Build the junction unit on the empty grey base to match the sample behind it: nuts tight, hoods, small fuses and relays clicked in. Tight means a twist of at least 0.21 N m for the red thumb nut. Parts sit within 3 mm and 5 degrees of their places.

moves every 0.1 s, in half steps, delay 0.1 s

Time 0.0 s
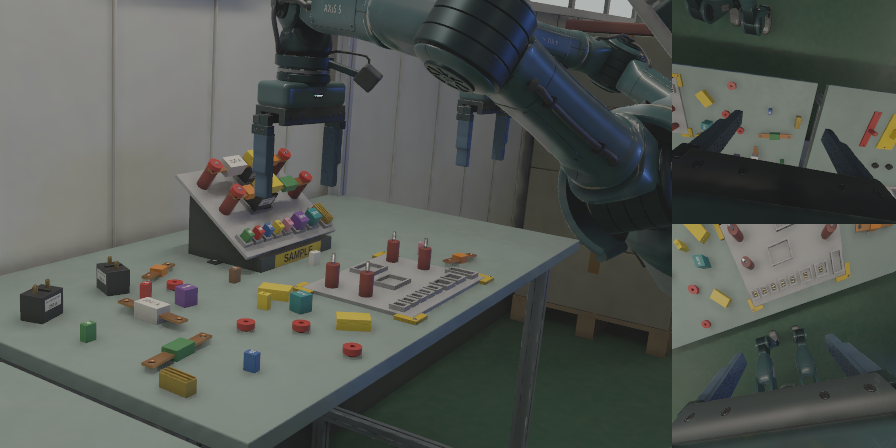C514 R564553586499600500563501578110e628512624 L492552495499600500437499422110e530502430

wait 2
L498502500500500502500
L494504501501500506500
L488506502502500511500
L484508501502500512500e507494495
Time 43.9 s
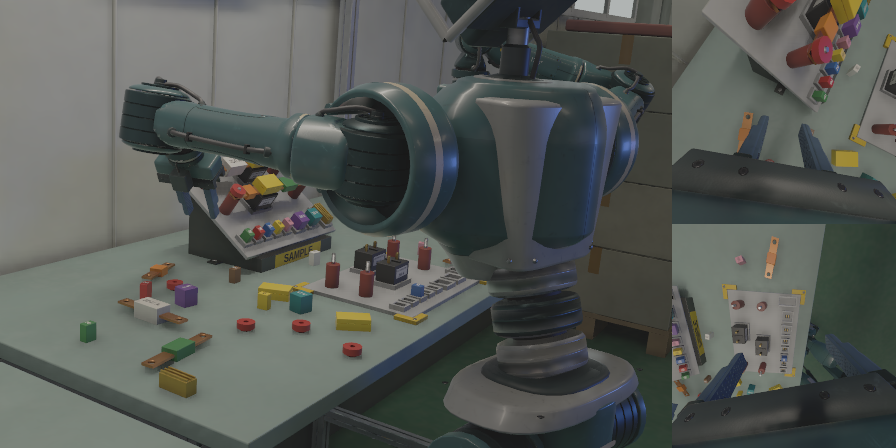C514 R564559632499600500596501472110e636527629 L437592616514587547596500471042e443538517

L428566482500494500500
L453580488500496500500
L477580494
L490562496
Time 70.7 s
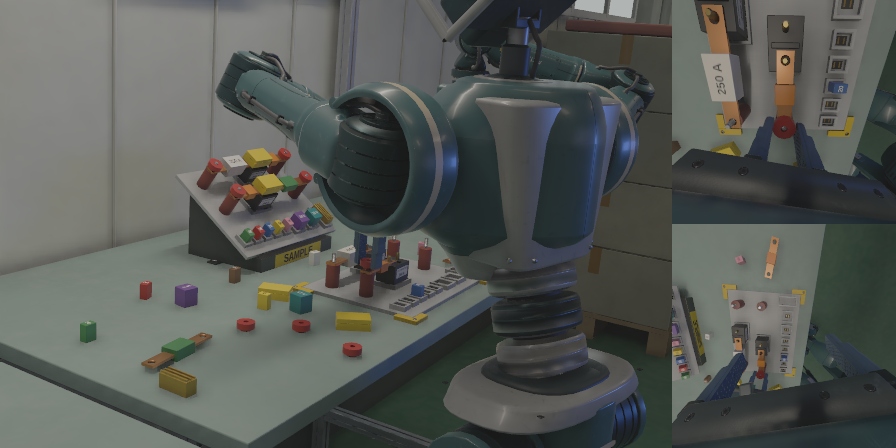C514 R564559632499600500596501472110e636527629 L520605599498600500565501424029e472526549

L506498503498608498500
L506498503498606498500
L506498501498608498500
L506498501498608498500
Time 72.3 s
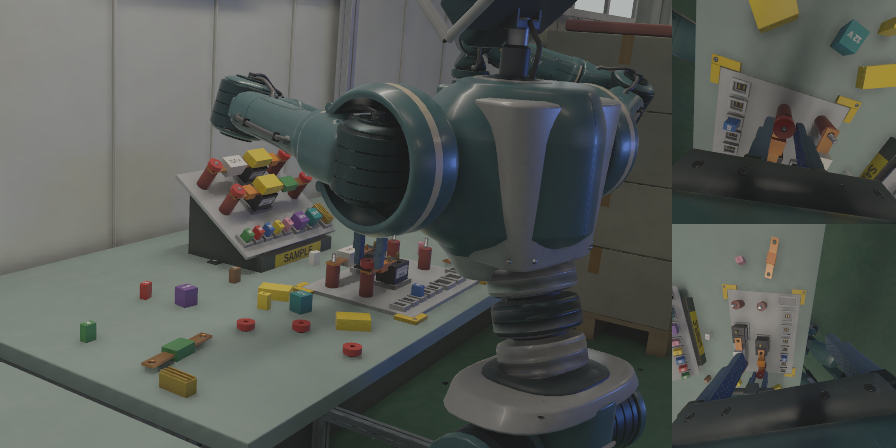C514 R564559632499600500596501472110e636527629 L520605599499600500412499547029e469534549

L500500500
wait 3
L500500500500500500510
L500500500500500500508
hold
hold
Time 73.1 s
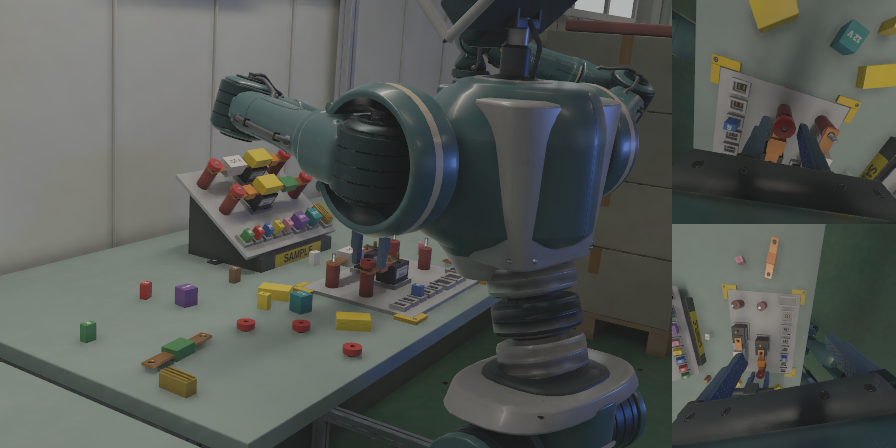C514 R564559632499600500596501472110e636527629 L520605599499600500412499547037e469534549

L500500500500496500500
L500498500500464500500
L502498500500422500500
L502498500500398500500
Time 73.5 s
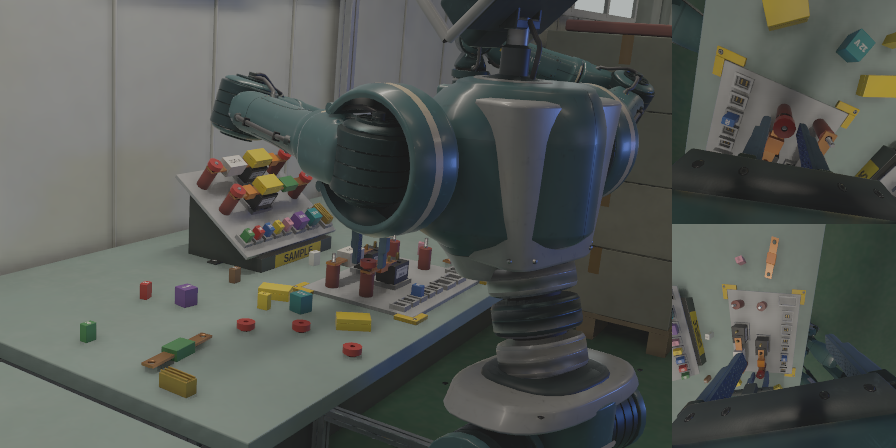C514 R564559632499600500596501472110e636527629 L520605599499600500402499520037e469534549

L500500498500392500500
L498500500500390500500
L500500500502390500500
L500500500502392500500e504484501
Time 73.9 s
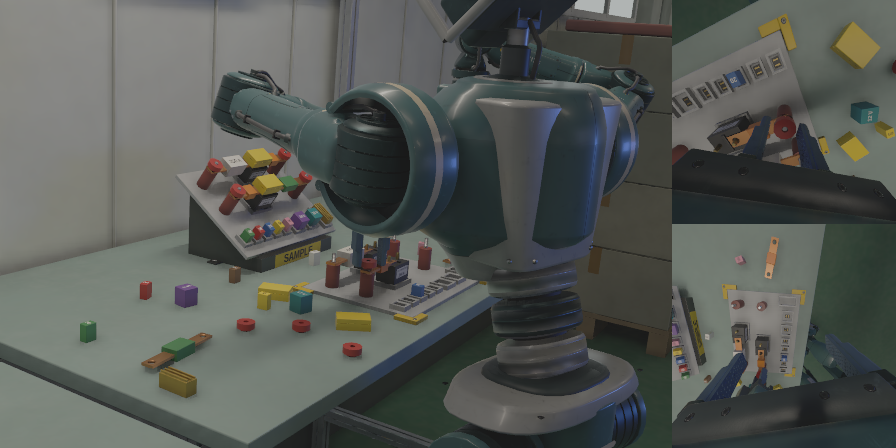C514 R564559632499600500596501472110e636527629 L520605599499600500417499444037e470533549

L500500500500392500500
L500500500500390500500
L500500500500390500500
L500500500500392500500
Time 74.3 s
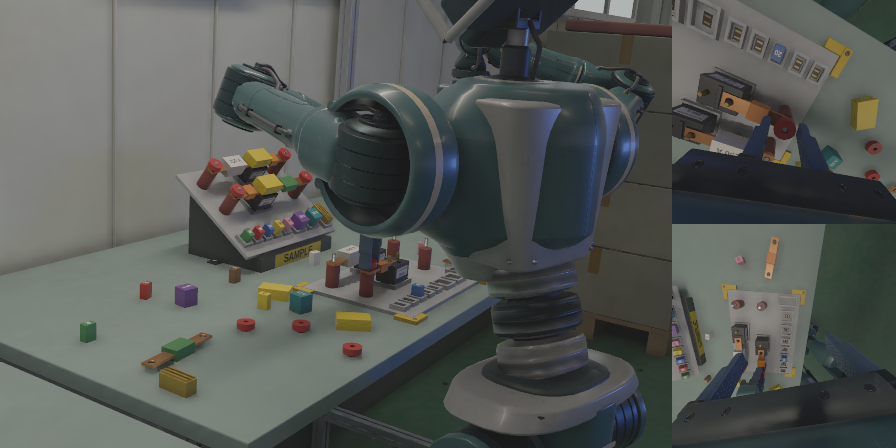C514 R564559632499600500596501472110e636527629 L520605599499600499484499401037e471530549

L500500500500392500500
L500500500502390502500
L500500500502390502500e508480501
L500500500500392500500
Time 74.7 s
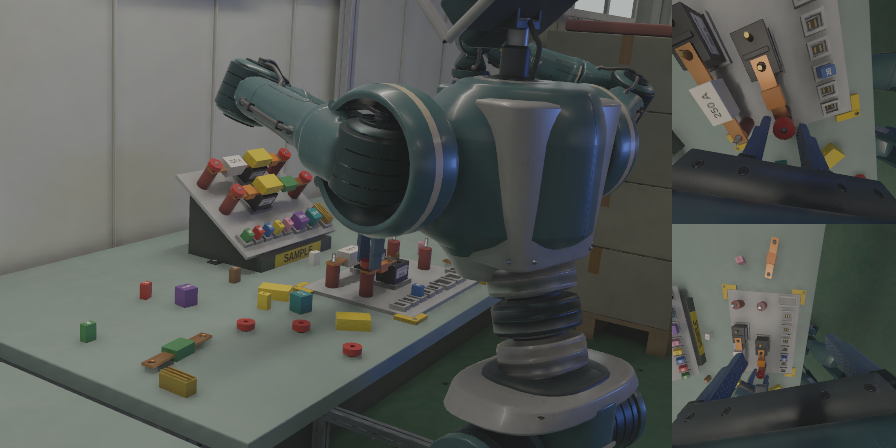C514 R564559632499600500596501472110e636527629 L520605599498600500560501420037e472527549

L500500500500392500500
L500500500502392500500
L500500500502392500500
L500500500500392500500
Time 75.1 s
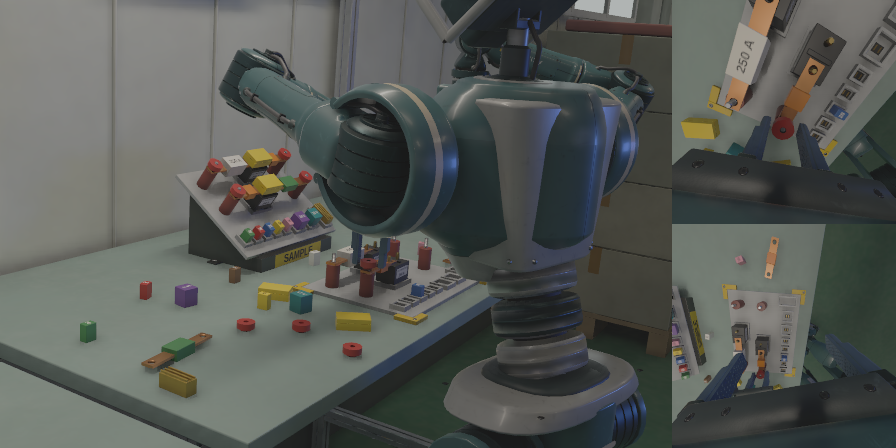C514 R564559632499600500596501472110e636527629 L520605599499600500599501487037e473524549

L500500500500390500500e512478502
L500500500500390502500
L500500498500390502500
L500500500502392500500
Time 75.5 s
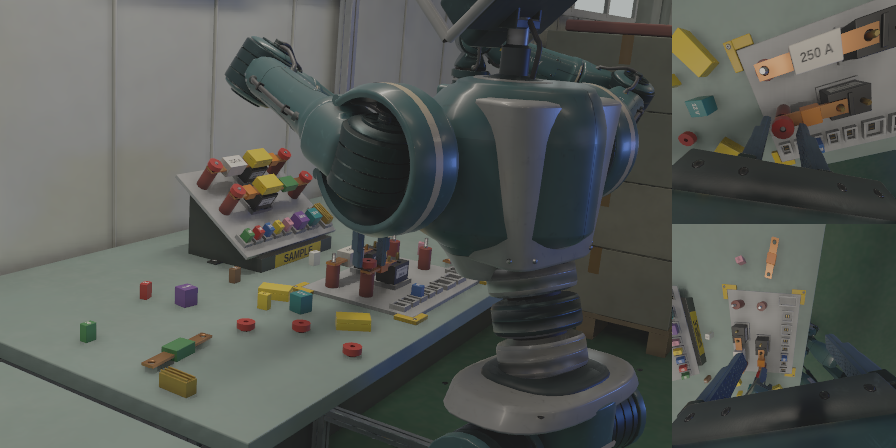C514 R564559632499600500596501472110e636527629 L520605599498600499584502555037e475521550

L500500500502392500500
L500500500500392500500
L500500500500394500500
L500500500500428502500
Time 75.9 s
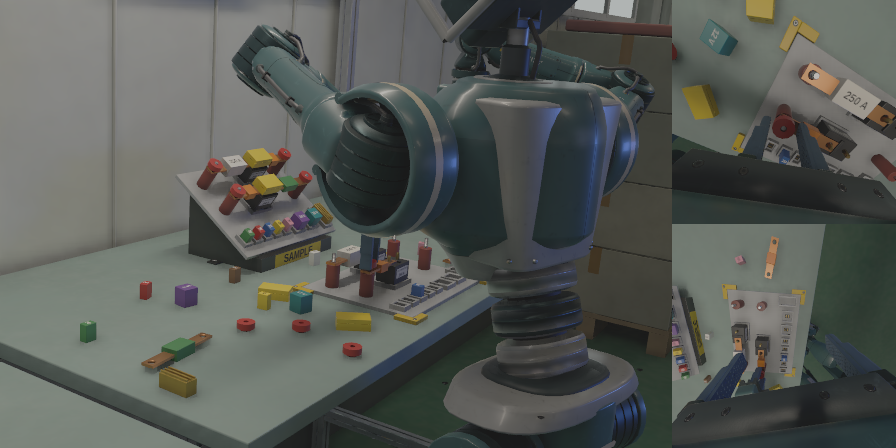C514 R564559632499600500596501472110e636527629 L520605599499600500509501600037e478516550

L500500498500472502500
hold
L500500500500500500463
hold
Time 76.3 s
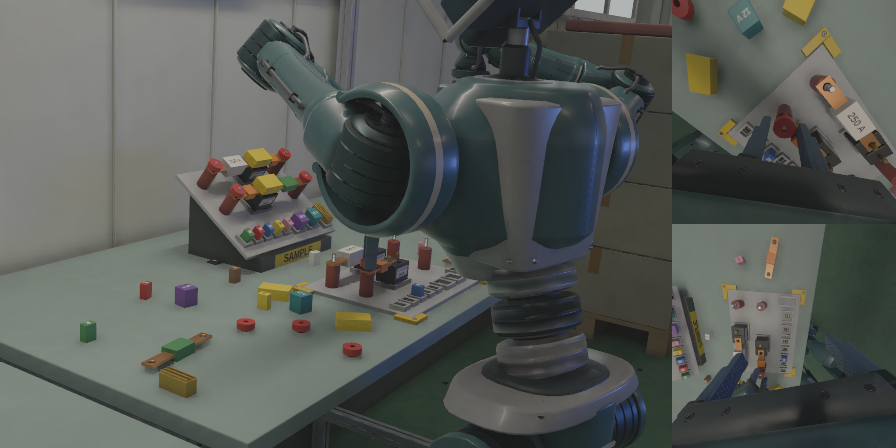C514 R564559632499600500596501472110e636527629 L520605599498600499496501600035e479515550

L500500500
hold
hold
hold
L500500500500546498500
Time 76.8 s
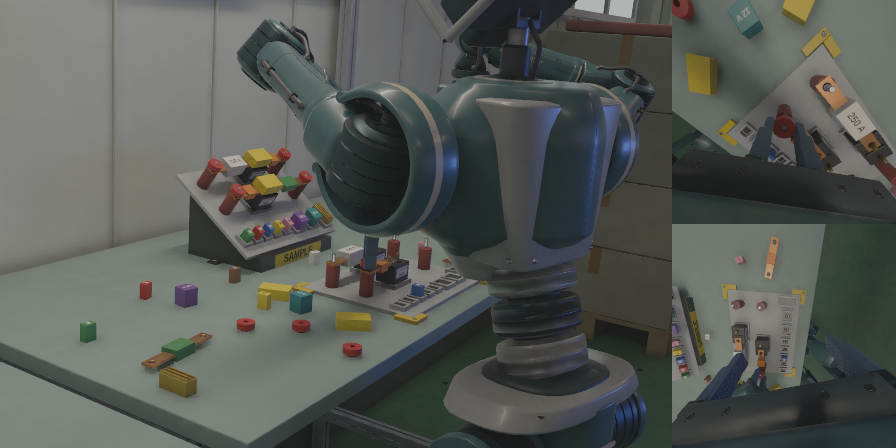C514 R564559632499600500596501472110e636527629 L520605599498600499496501600027e479515550

L500500500500590498500
L500500500498608500500
L500500502498608500500
L500500502498612498500
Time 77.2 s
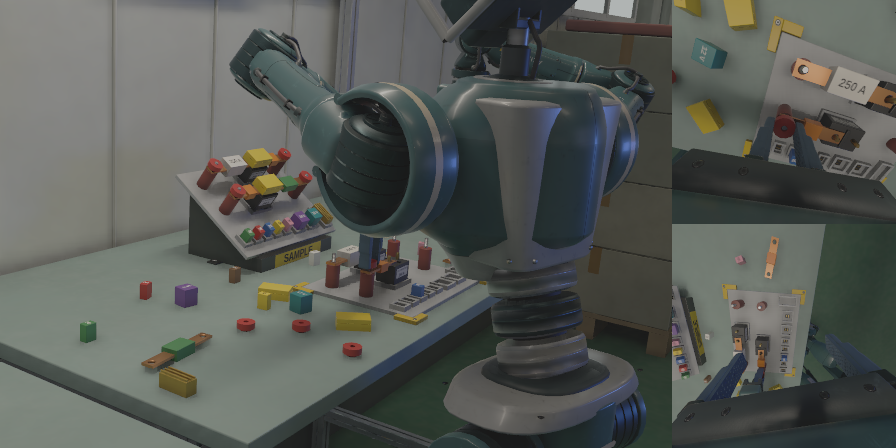C514 R564559632499600500596501472110e636527629 L520605599498600500555501584027e476518550

L500498502498612498500
L502498502498610500500
L502498502498608500500
L501498504498610500500e498512502
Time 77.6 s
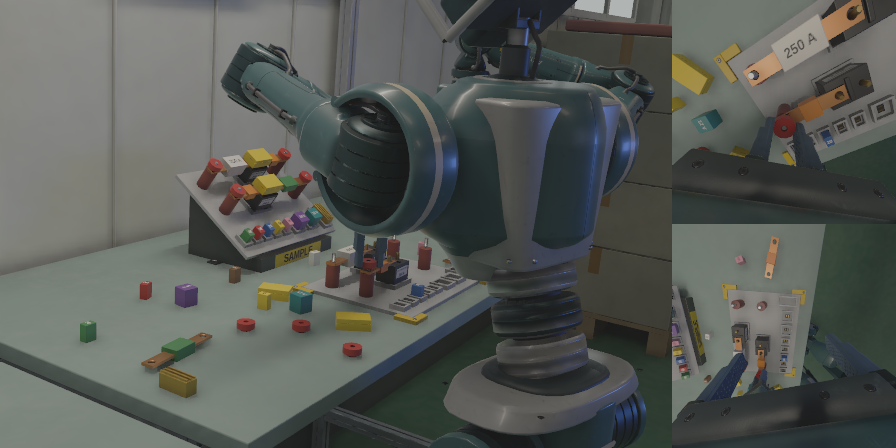C514 R564559632499600500596501472110e636527629 L520605598498600499600502508027e473524549

L501498504498612500500
L503498505498610498500
L504498503498610498500
L504498503500610498500
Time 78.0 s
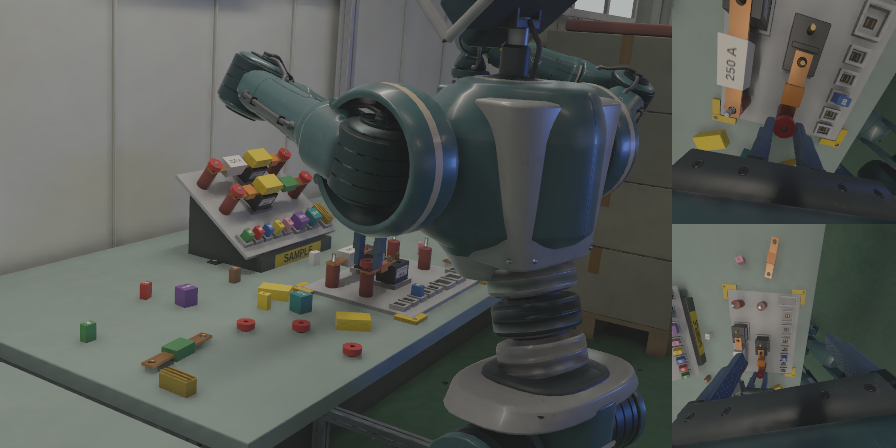C514 R564559632499600500596501472110e636527629 L520605598497600499574501432027e472527549

L506498503498610498500
L506498503498610498500
L506498503499610496500
L506498501497610495500
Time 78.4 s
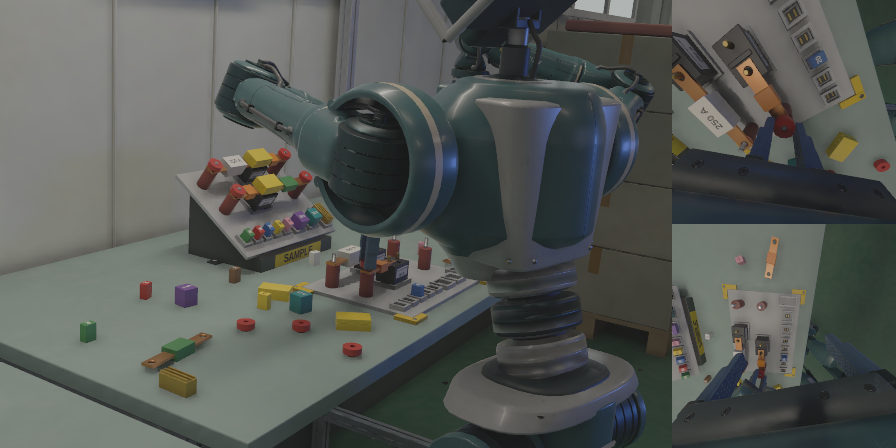C514 R564559632499600500596501472110e636527629 L520605599497600500502500400027e471530549

L506496501496610497500
L506496501496610497500
L506496499496610497500e500502500
L506496499496610499500
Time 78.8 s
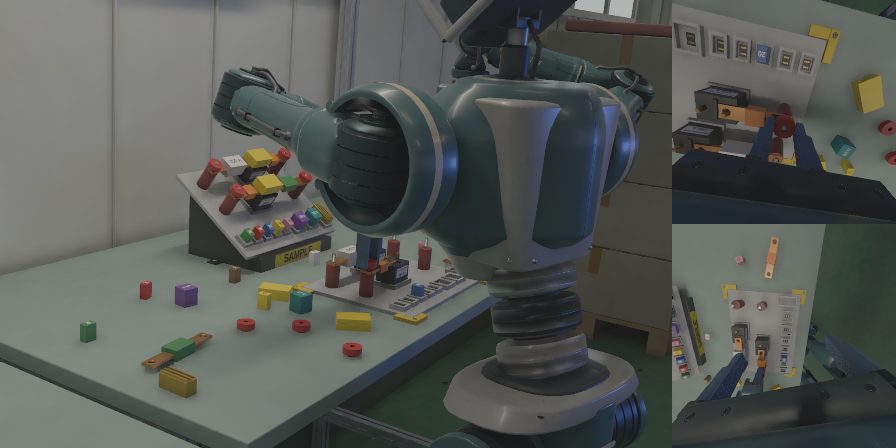C514 R564559632499600500596501472110e636527629 L520605599498600500429498430027e470532549

L504496499498612500500
L504496499498610500500
L504496499498610500500
L502496498496610499500
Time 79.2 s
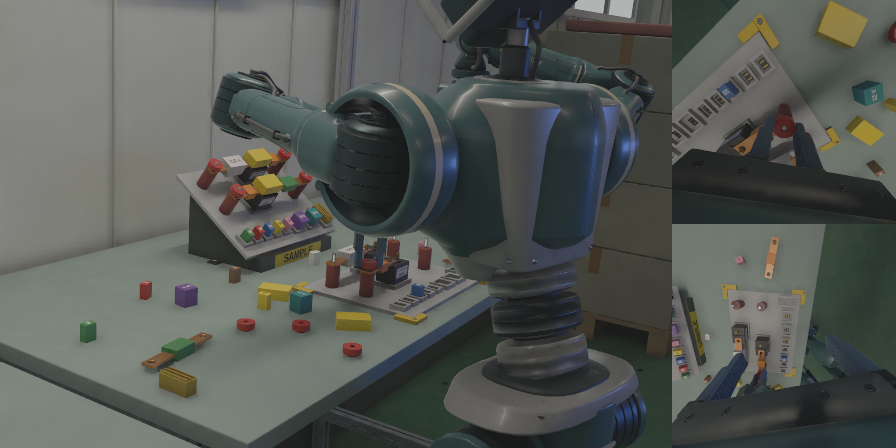C514 R564559632499600500596501472110e636527629 L520605599498600501400498494027e469533549

L502496498496602499500
L502496498498566500500
hold
hold
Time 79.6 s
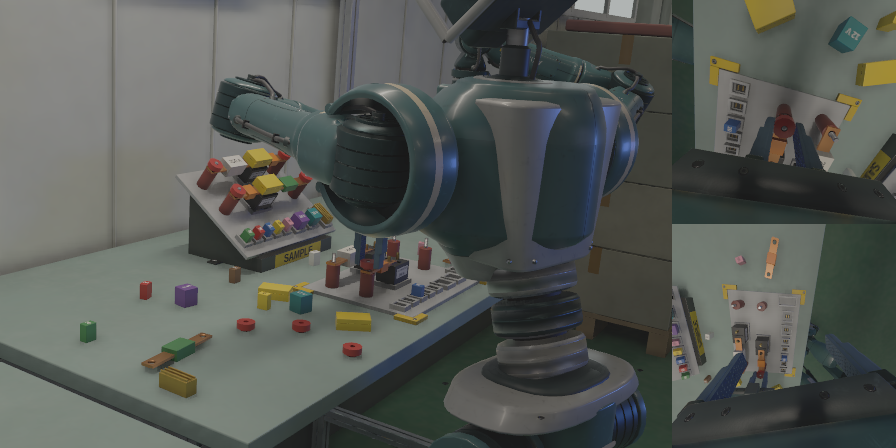C514 R564559632499600500596501472110e636527629 L520606599498600500414499551027e469535549

hold
L500500500500500500500
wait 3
L500500500500500500510
hold
hold
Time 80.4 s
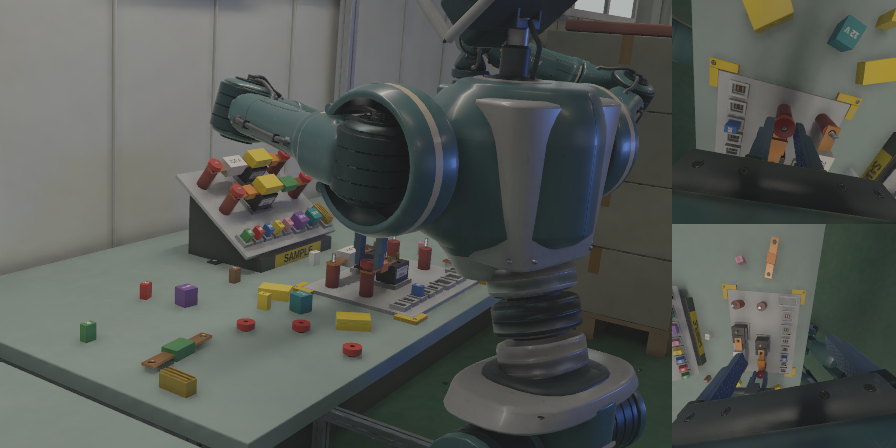C514 R564559632499600500596501472110e636527629 L520606599498600500414499551036e469535549

hold
L500500500500484500500
L500498500500442500500
L500496500500408500500
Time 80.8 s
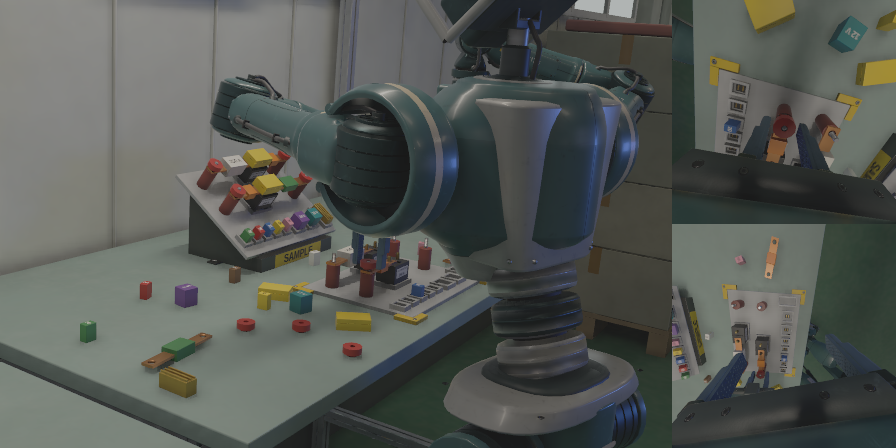C514 R564559632499600500596501472110e636527629 L520605599498600500409499542037e469535549

L500498500500394500500
L500500500500390500500
L500500500502390500500
L500500500502392500500
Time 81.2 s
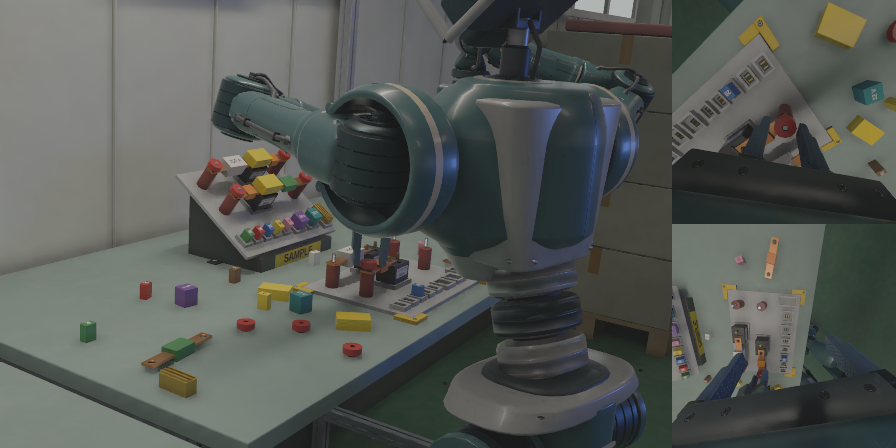C514 R564559632499600500596501472110e636527629 L520605599498600500406498466037e470534549

L500500498500392500500e500486498
L500500498500392498500
L500500500502390500500
L500500500502390500500
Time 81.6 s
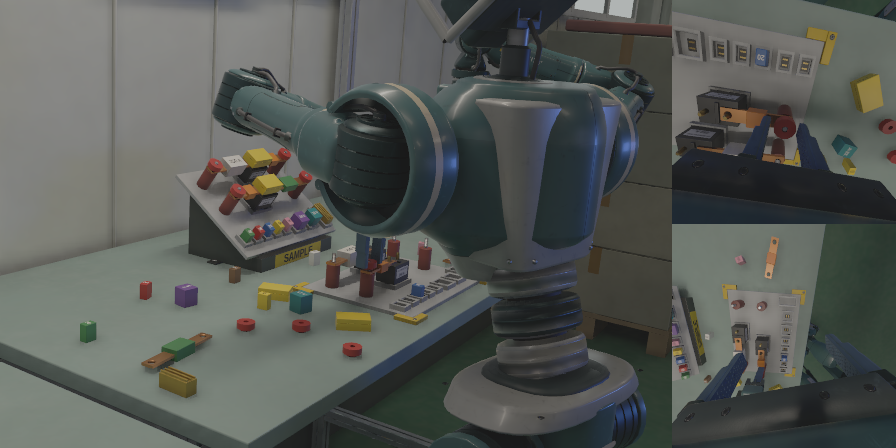C514 R564559632499600500596501472110e636527629 L520605599499600500459499409037e470531549

L500500500502392500500
L500500500500392500500
L500500500500392498500e504486501
L500500502502390500500
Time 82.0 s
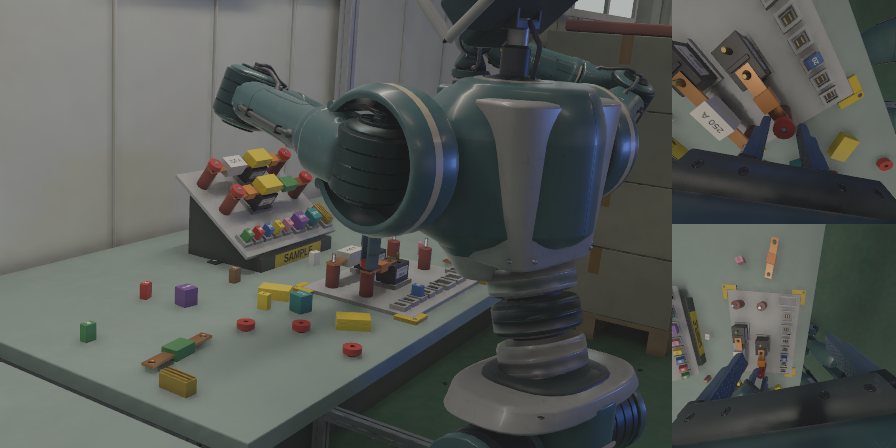C514 R564559632499600500596501472110e636527629 L520605599498600500537500407037e471529549

L500500500502390500500
L500500500502392500500
L500500500500392500500
L500500500500390500500
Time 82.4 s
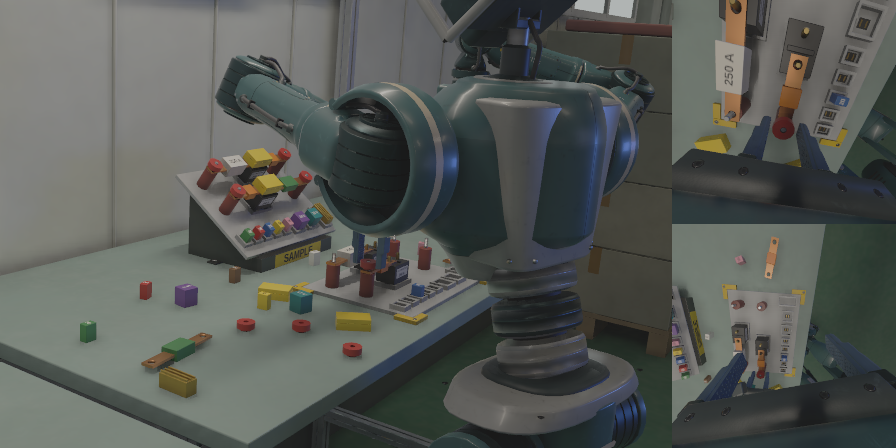C514 R564559632499600500596501472110e636527629 L520605599498600500593502463037e472527549

L500500500502392500500
L500500500502392500500e510480502
L500500498500392500500
L500500500500390500500
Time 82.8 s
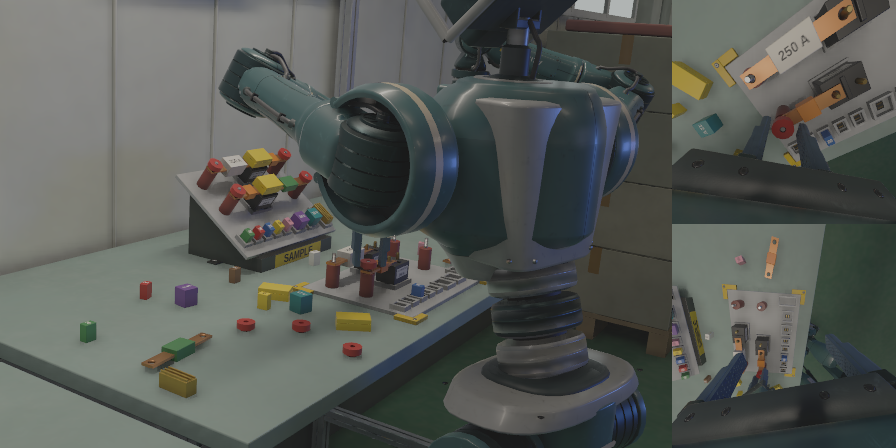C514 R564559632499600500596501472110e636527629 L520605599498600500591502541037e473523549

L500500500502392500500
L500500500502392500500
L500500498500392500500
L500500500500408500500
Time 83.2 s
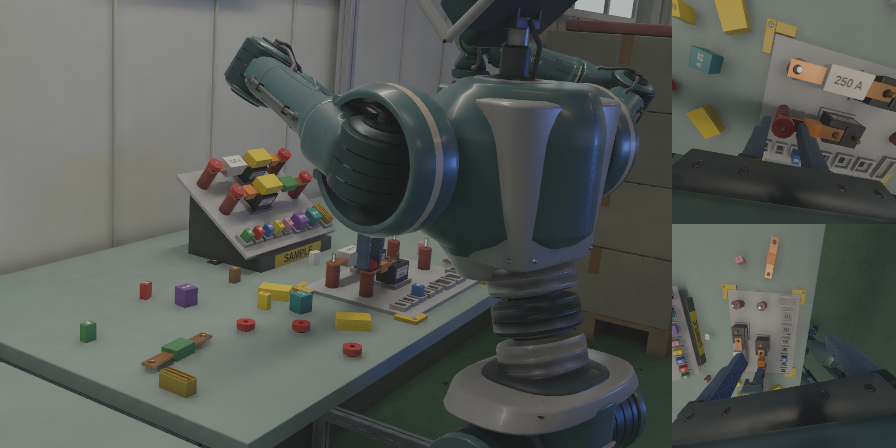C514 R564559632499600500596501472110e636527629 L520605599498600500533501594037e475520550

L500500500500448500500
hold
L500500500
L500500500500500500463
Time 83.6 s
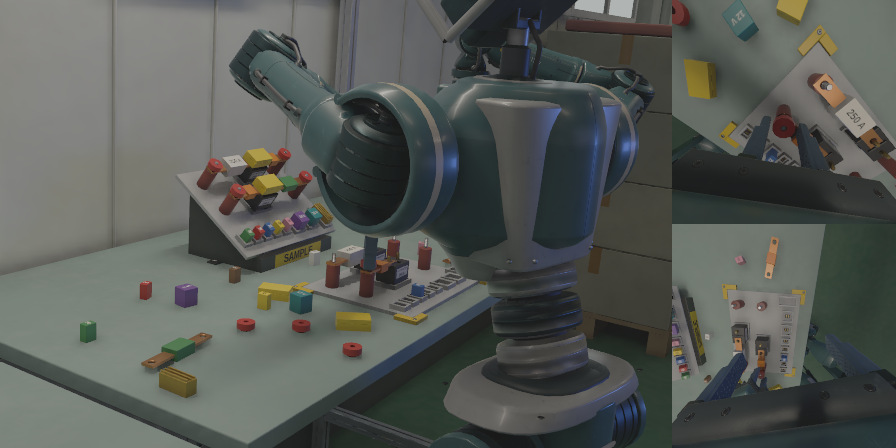C514 R564559632499600500596501472110e636527629 L520605599498600500501500600037e476518550

hold
hold
hold
hold
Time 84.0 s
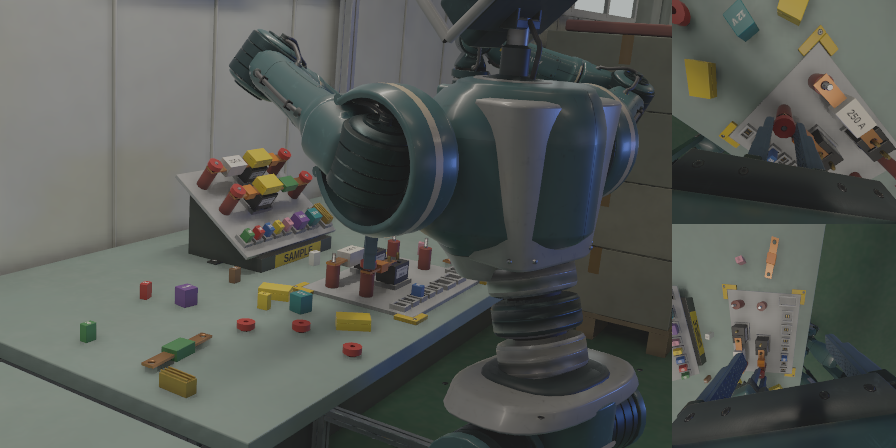C514 R564559632499600500596501472110e636527629 L520605599498600499501501600028e476518550

hold
L500500502500546500500
L500500502500590500500
L500500502500610500500
L500500502498610498500
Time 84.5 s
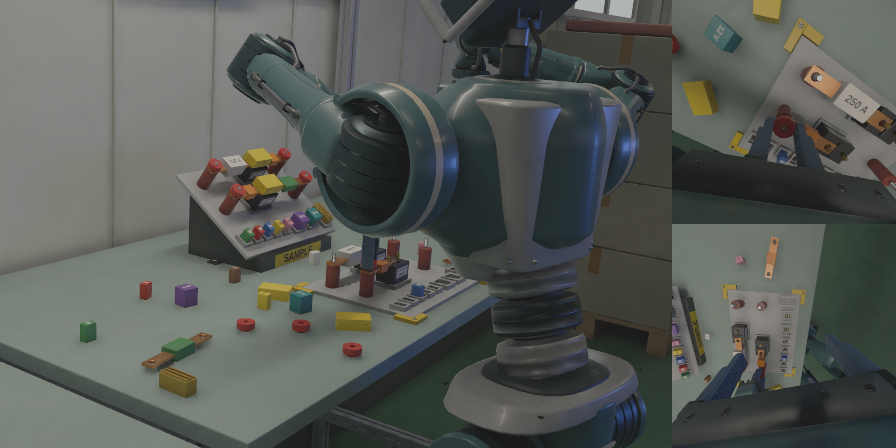C514 R564559632499600500596501472110e636527629 L520605599498600500541501591028e474521549

L500498502498612498500
L502498502498612500500
L502498502500610500500e496510499
L502498502500610498500
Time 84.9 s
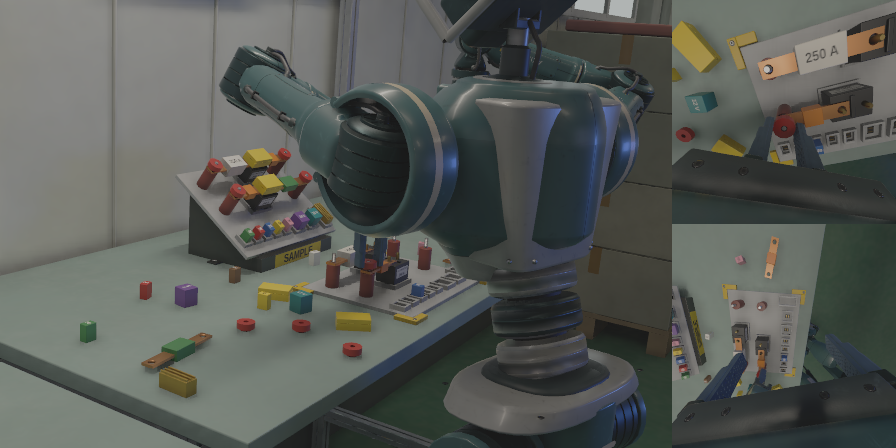C514 R564559632499600500596501472110e636527629 L520605598498600499591502542028e473525549

L502498502500610498500
L502498502500610498500
L504498503498610498500
L504498503498612498500
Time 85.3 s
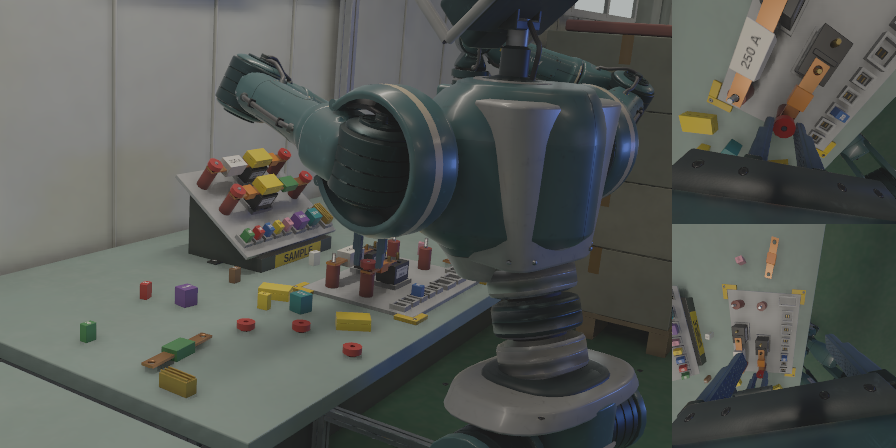C514 R564559632499600500596501472110e636527629 L520605598498600499589502454028e471528549

L504498503498612498500
L504498503498610498500
L504498503498610498500
L504498503498610498500
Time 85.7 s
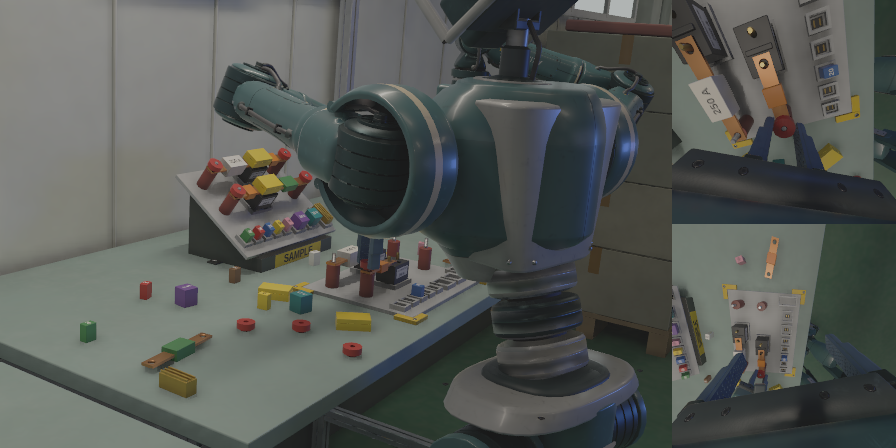C514 R564559632499600500596501472110e636527629 L520605599498600499528500404028e470531549

L504498503498612498500e502504502
L504498501498610498500
L504498501498610500500
L504496501498612500500
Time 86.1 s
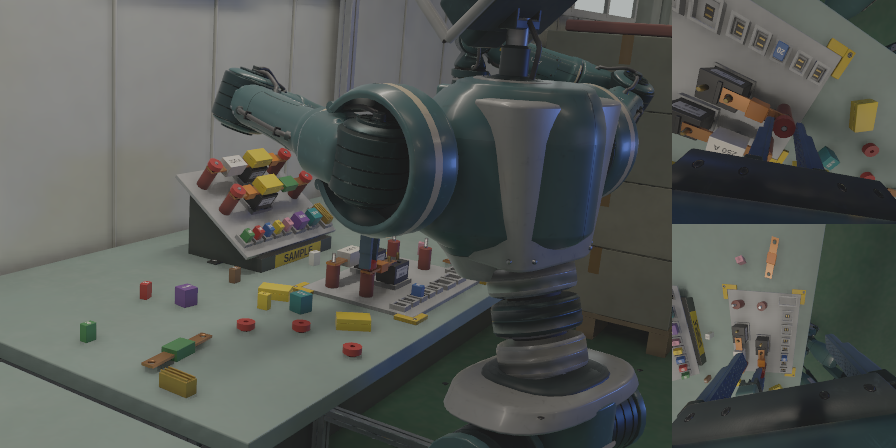C514 R564559632499600500596501472110e636527629 L520605599498600500459499409028e470532549

L504496501498612500500
L504496501498610500500
L502496500498610500500
L502496500498610500500
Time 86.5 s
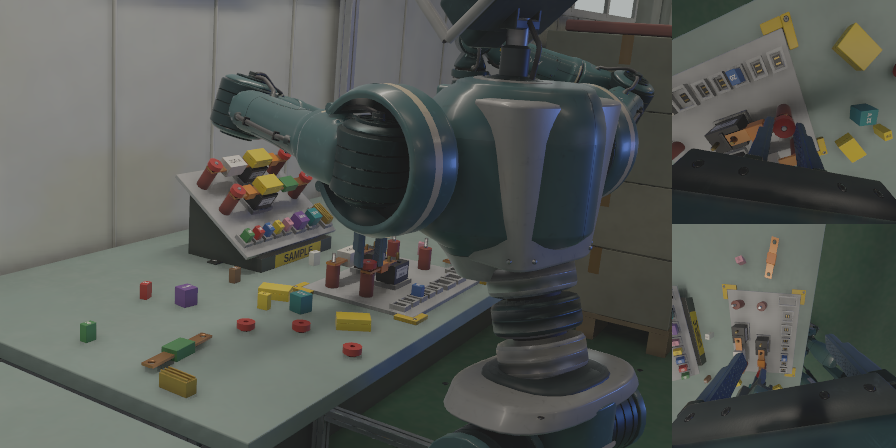C514 R564559632499600500596501472110e636527629 L520605599498600500405498467028e469534549

L502496500498610500500
L502496500498602500500
L502496500500564500500
L502496500500524500500
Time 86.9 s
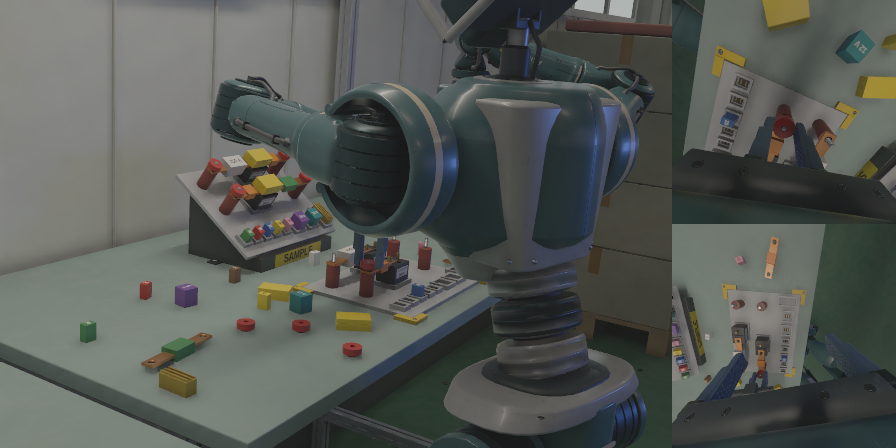C514 R564559632499600500596501472110e636527629 L520605599498600499413498550028e469536549

hold
hold
L502496500500500500510
L502496500500500500508
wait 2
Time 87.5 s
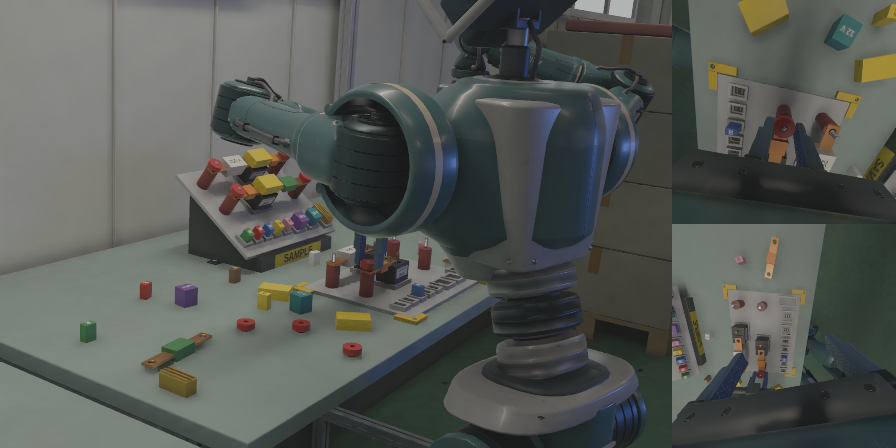C514 R564559632499600500596501472110e636527629 L520605599498600499416498554028e469536549

hold
hold
L498502500500492500500
L498502500500454500500
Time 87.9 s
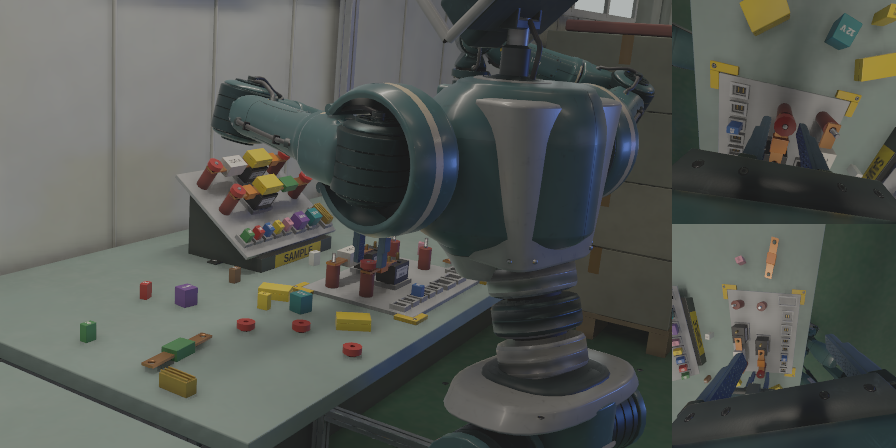C514 R564559632499600500596501472110e636527629 L520605599498600500415498552036e469536549

L498500500502414500500
L500500500502396500500e502488500
L500500500502392500500
L500500500502392500500
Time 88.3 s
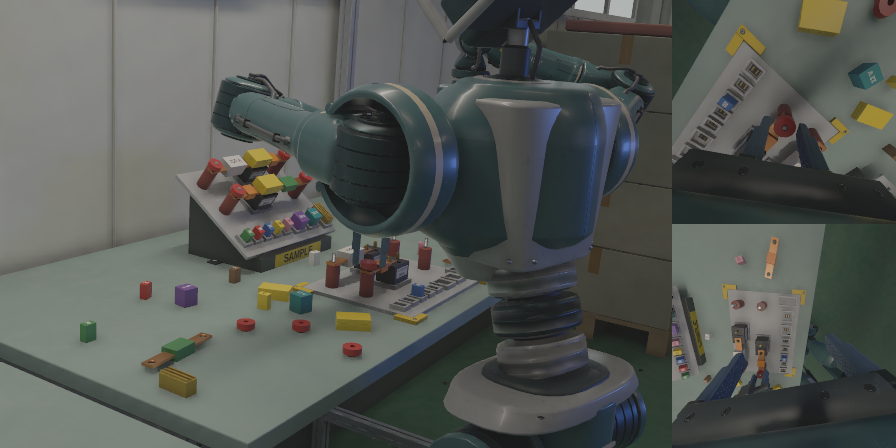C514 R564559632499600500596501472110e636527629 L520605599498600500401498485036e470534549

L500500500502390500500
L500500500502392500500
L500500500502392500500
L500500500502390500500
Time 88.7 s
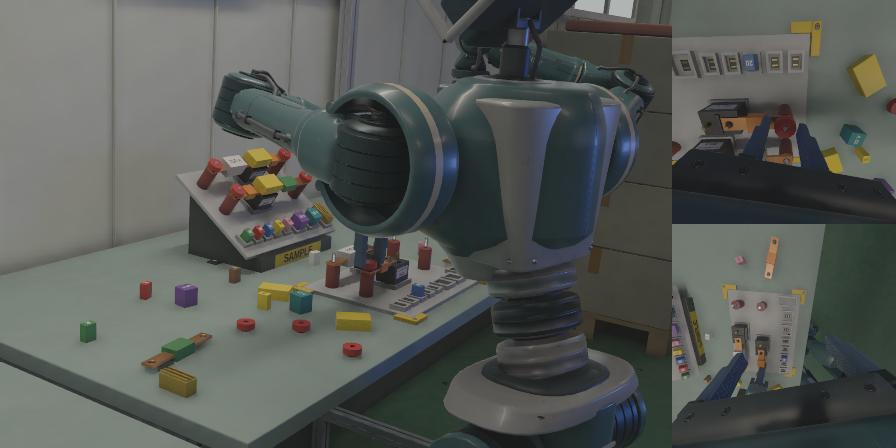C514 R564559632499600500596501472110e636527629 L520605599497600500442498418036e470533549

L500500500502390500500e504486501
L500500500502392500500
L500500500502392500500
L500500500502390498500
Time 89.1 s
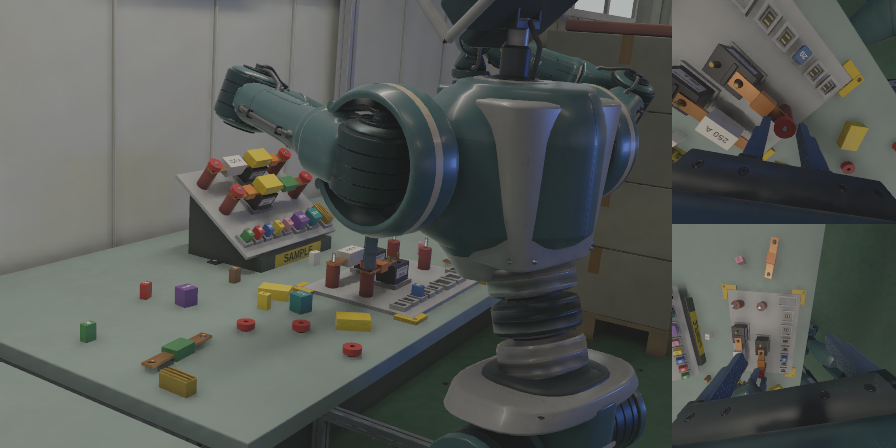C514 R564559632499600500596501472110e636527629 L520605599497600499509500400036e471531549

L500500500502390500500
L500500500502392500500
L500500500502392500500e506484501
L500500498502392500500
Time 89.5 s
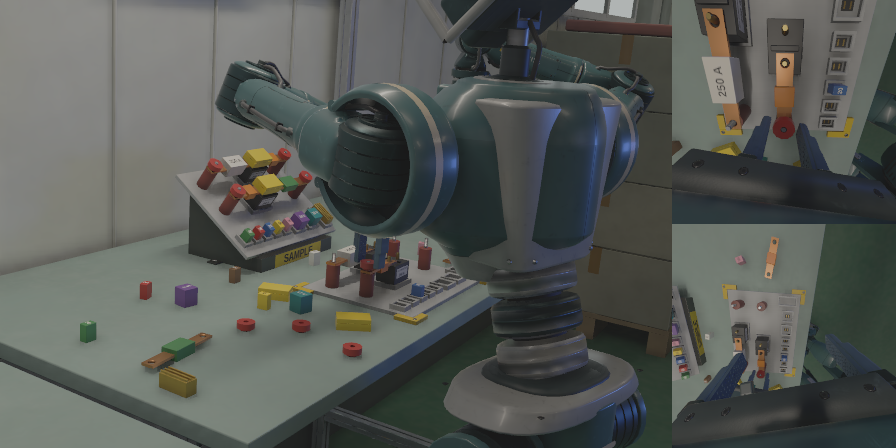C514 R564559632499600500596501472110e636527629 L520605599498600500578502438036e471529549

L500500500502392500500
L500500500502390500500
L500500500502390500500
L500500500502392500500
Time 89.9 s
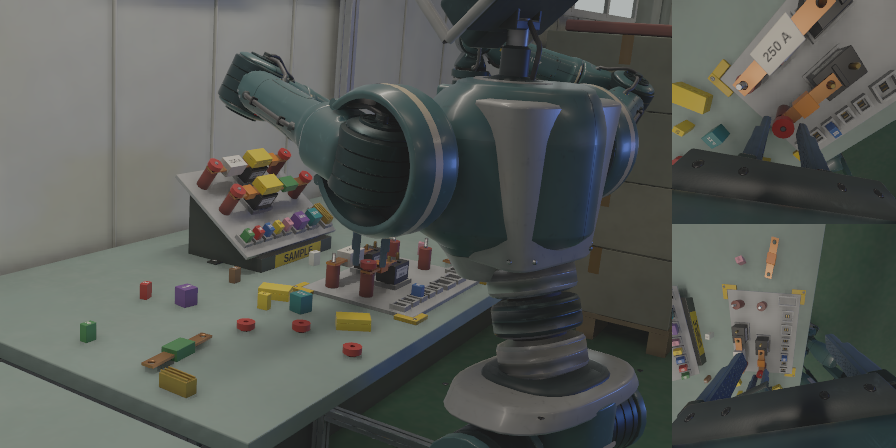C514 R564559632499600500596501472110e636527629 L520605599498600500597502523036e473526549

L500500500502392500500
L500500500502392500500e510480502
L500500500502392500500
L500500498500392500500
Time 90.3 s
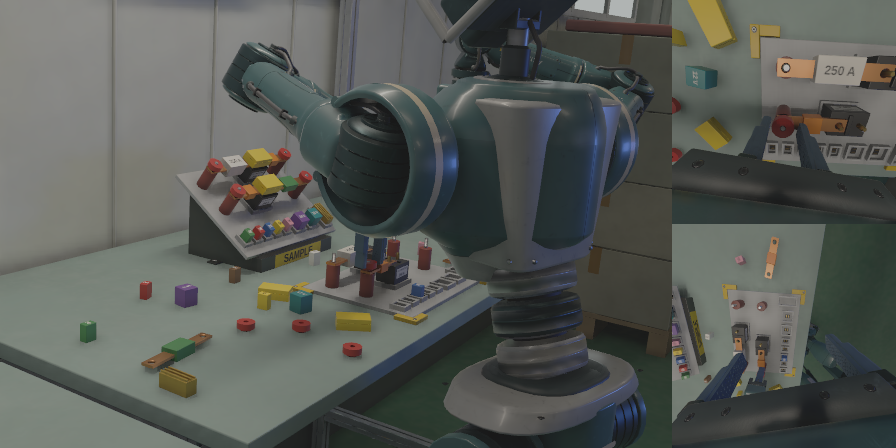C514 R564559632499600500596501472110e636527629 L520605599498600500551501586036e474522549

L500500500500400500500
L500500500500436500500
L500500500500476500500
hold
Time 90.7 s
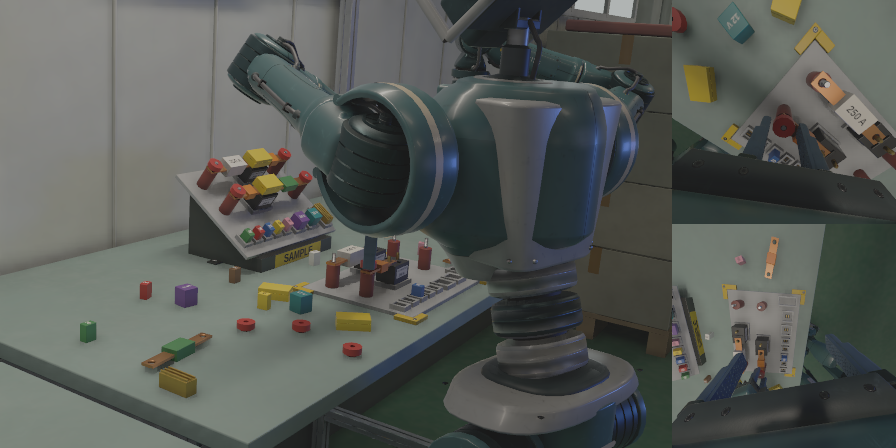C514 R564559632499600500596501472110e636527629 L520605599498600499505501600036e476520550

L500500500500500500464
L500500500
hold
hold
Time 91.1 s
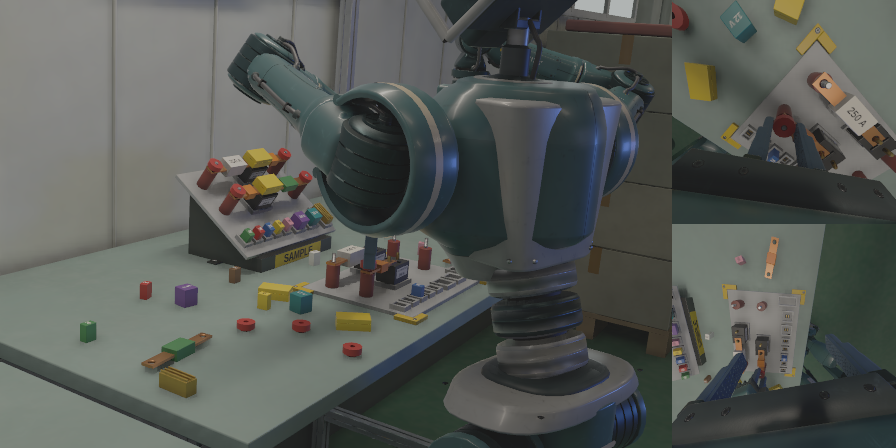C514 R564559632499600500596501472110e636527629 L520605599498600499504501600029e476520550

hold
hold
L500500502500546500500
L500500502500590500500
L500500502500608500500
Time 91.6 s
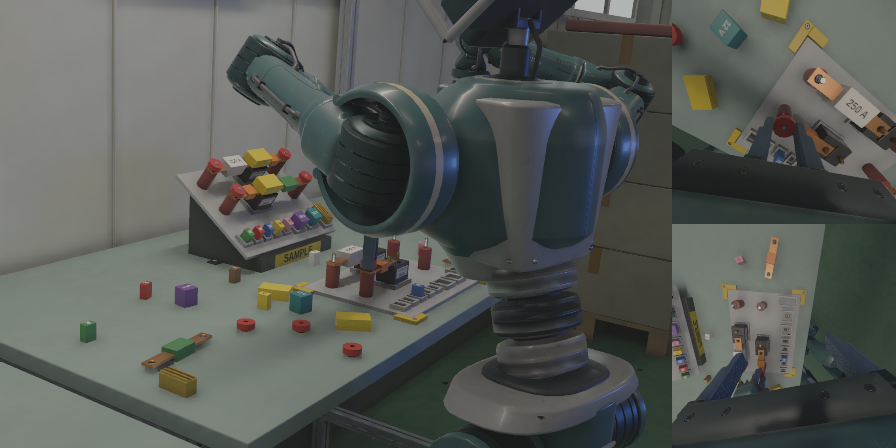C514 R564559632499600500596501472110e636527629 L520605599498600499526501596028e475520550

L500500502498608498500
L500498502498610498500
L500498502498610500500
L502498502500610500500
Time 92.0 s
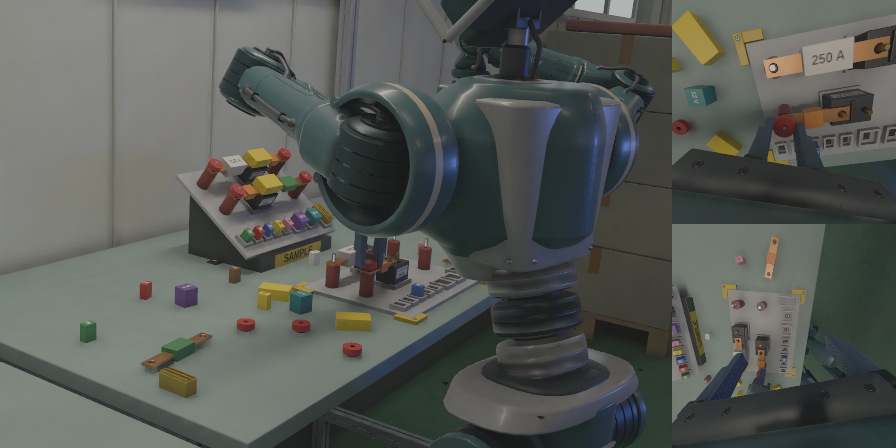C514 R564559632499600500596501472110e636527629 L520605598498600499592502540028e472525549

L502498502500610500500
L501498504498610498500
L504498503498610498500
L504498503500610498500
